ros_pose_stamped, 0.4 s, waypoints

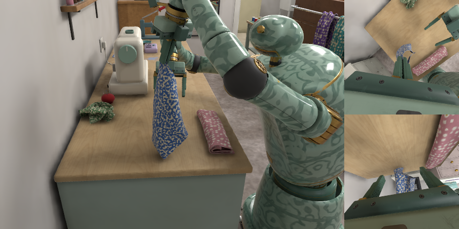R 564 -88 270, 6 62 -78, -100 4 -5, 95. L 589 96 457, 26 -17 -95, -79 -61 -11, 2. Base. Camera 622 902 686, -6 -89 -46, -100 7 0
right_pose: {position: {x: 0.5638, y: -0.0877, z: 0.2703}, orientation: {x: -0.661, y: 0.673, z: 0.213, w: 0.254}}
right_gripper: {position: 0.0946}
left_pose: {position: {x: 0.5890, y: 0.0963, z: 0.4567}, orientation: {x: 0.883, y: -0.444, z: 0.155, w: 0.017}}
left_gripper: {position: 0.0017}
base: {forward: 0.0000, left: 0.0000, turn_left: 0.000}

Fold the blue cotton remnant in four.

right_pose: {position: {x: 0.5582, y: -0.0780, z: 0.2724}, orientation: {x: -0.651, y: 0.664, z: 0.248, w: 0.272}}
left_pose: {position: {x: 0.5900, y: 0.0971, z: 0.4599}, orientation: {x: 0.807, y: -0.570, z: 0.155, w: -0.006}}
left_gripper: {position: 0.0000}
base: {forward: 0.0001, left: 0.0000, turn_left: 0.000}
